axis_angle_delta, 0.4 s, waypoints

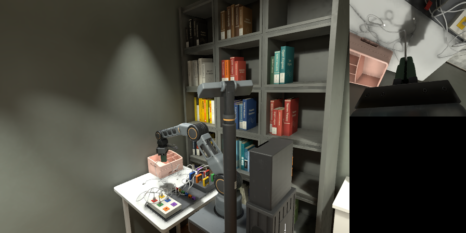R 586 13 201, 0 0 -100, -61 79 0, 3. Base. Camera -495 832 762, 74 -65 -18, -67 -74 -6

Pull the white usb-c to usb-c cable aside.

position: 1.1 2.9 14.8; rotation: 0.05 -0.99 0.16 17.3; gripper: 0.0
base: 0.0 0.0 0.0
